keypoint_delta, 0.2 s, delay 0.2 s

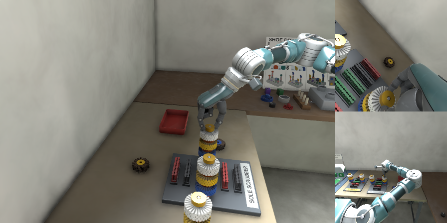R 136 378 649, 1 100 0, -99 1 -11, 14, tips 15 25 124, 16 64 125, 6 44 64, -10 41 57, -22 41 52. Base. Camera 538, 0 45 89, 100 -1 0

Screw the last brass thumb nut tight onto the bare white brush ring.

R500500500486500491516500512t502508498i500491497m500501499r500502499l500500500 B500500500
